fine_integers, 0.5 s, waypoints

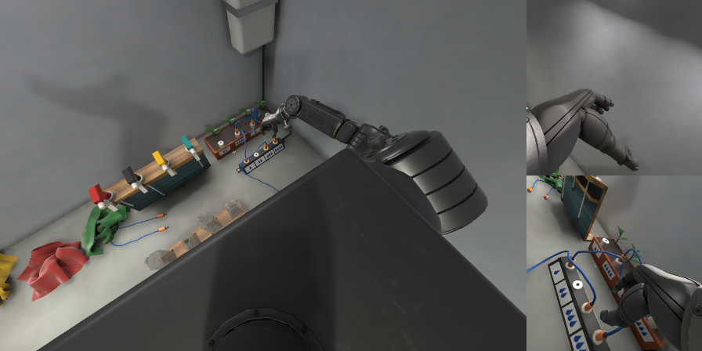R 501 -331 129, -8 9 -99, 81 59 -1, 19, tips 13 18 105, 13 61 105, 5 36 62, -8 33 55, -18 33 50. L 435 280 710, 77 -56 -31, -60 -80 -3, 81, tips 13 10 103, 18 -89 104, 3 -89 105, -11 -90 102, -24 -88 86. Base. Head -34 66. Camera 102 -33 783, 34 -23 -91, -56 -83 0
50097,-33134,12947,-13672,-27037,-694,1859,1253,1763,10450,1269,6127,10511,527,3637,6231,-828,3340,5541,-1827,3265,5012,43464,28044,71018,21682,-7467,15982,8060,1263,1030,10331,1775,-8899,10427,333,-8948,10526,-1056,-9013,10209,-2366,-8787,8574,0,0,0,-5935,11476

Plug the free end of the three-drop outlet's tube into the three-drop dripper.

45033,-31613,15734,-20953,-21468,-1998,1879,1277,1833,10443,1250,6143,10509,526,3672,6218,-828,3343,5554,-1791,3265,4950,43434,28038,71017,21679,-7460,15985,8060,1261,1028,10332,1776,-8898,10428,333,-8947,10526,-1057,-9014,10208,-2367,-8786,8575,14,-2,2,-5932,11474
